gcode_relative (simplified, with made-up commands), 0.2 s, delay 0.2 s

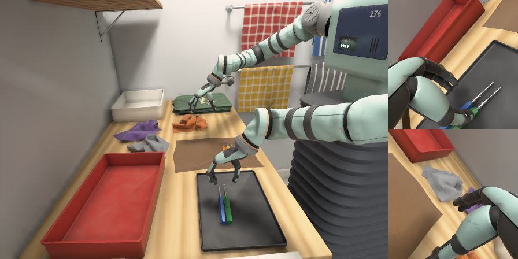R 488 -276 926, 0 0 -100, 100 0 0, 81, tips 13 -10 103, 18 89 104, 3 90 105. L 512 93 851, 0 0 -100, -97 23 0, 42, tips 13 -12 105, 17 -67 105, 4 -67 106. Base. Camera 678 592 1258, -15 -89 -43, -98 19 -5

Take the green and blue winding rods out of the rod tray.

T1 G91 G1 X-0.1 Y0.4 Z0.2
T2 G91 G1 X4.8 Y14.9 Z-22.3 A0.0 B0.0 C0.0 S42.5
